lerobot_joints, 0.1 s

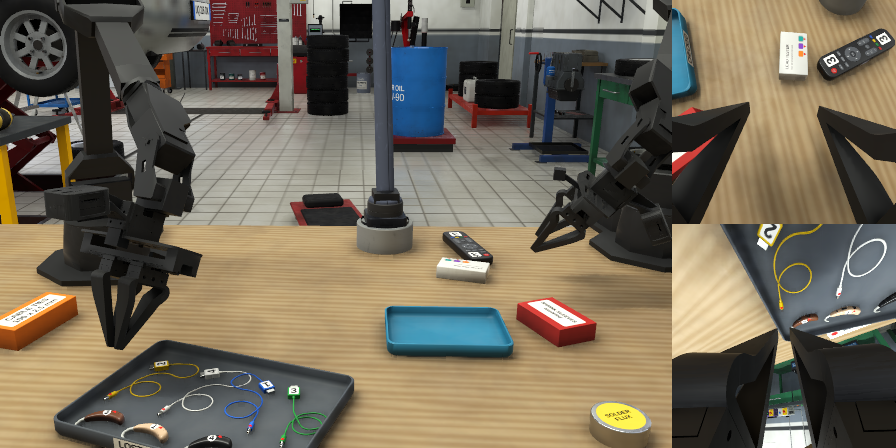R joints 29 12 110 -35 48 88, 473 -342 69, 41 -25 -87, 60 80 5, 11. L joints 36 -5 135 49 55 70, 217 203 80, -29 -56 -78, -90 42 3, 62. Camera 1089 -145 374, -96 5 -29, 5 100 0
{"right_j1.pos": 28.7, "right_j2.pos": 12.2, "right_j3.pos": 110.4, "right_j4.pos": -34.6, "right_j5.pos": 47.7, "right_j6.pos": 88.2, "right_grip.pos": 16, "left_j1.pos": 35.6, "left_j2.pos": -4.7, "left_j3.pos": 134.7, "left_j4.pos": 48.9, "left_j5.pos": 55.1, "left_j6.pos": 70.0, "left_grip.pos": 94}

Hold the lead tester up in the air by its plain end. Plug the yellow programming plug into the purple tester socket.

{"right_j1.pos": 28.7, "right_j2.pos": 12.3, "right_j3.pos": 110.4, "right_j4.pos": -34.7, "right_j5.pos": 47.6, "right_j6.pos": 88.2, "right_grip.pos": 16, "left_j1.pos": 35.9, "left_j2.pos": -4.6, "left_j3.pos": 134.7, "left_j4.pos": 48.9, "left_j5.pos": 54.7, "left_j6.pos": 70.5, "left_grip.pos": 94}
